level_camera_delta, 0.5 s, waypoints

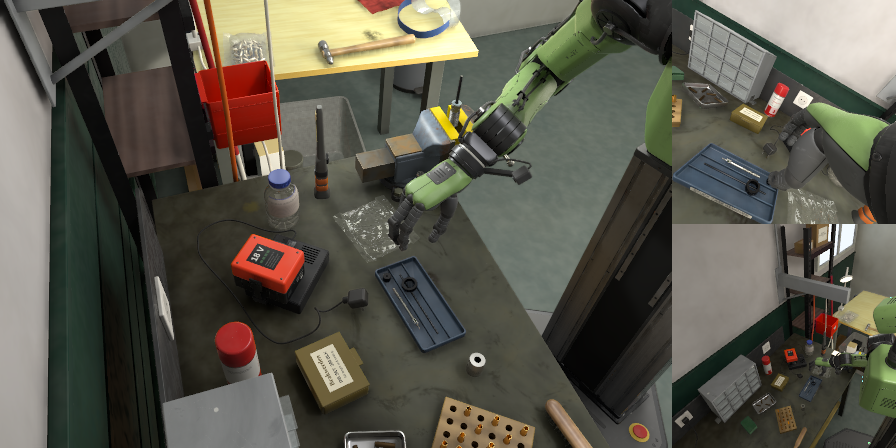R 137 769 637, -21 95 -25, -87 -30 -39, 52, tips 15 13 124, 23 80 125, 6 80 125, -10 40 66. Camera 1678, 0 75 66, 100 0 0

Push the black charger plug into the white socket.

R436530443510525472501t500501500i500500500m500500500r500500500
